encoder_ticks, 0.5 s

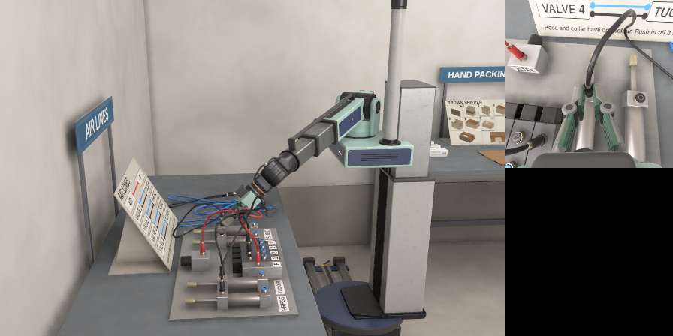R joints -53 79 120 120 -42 -51 64, 632 570 921, 72 10 -68, 14 -99 0, 11. Torso joints 717. Base. Camera 632 2211 1591, -5 -96 -28, -100 6 -1
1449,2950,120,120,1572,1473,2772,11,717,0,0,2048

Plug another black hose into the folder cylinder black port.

1449,2943,121,122,1560,1483,2782,0,717,0,0,2048
